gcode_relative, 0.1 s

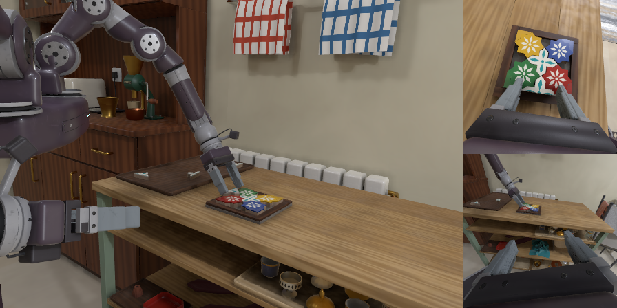R 247 -331 910, 70 66 -26, 71 -64 28, 94. L 533 148 794, 39 -44 -81, -75 -66 0, 68. Base. Camera 324 -826 1120, 20 95 -22, 98 -20 4

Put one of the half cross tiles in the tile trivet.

T2 G91 G1 X0.2 Y0.1 Z-0.6 A0.0 B0.0 C0.0 S57.2
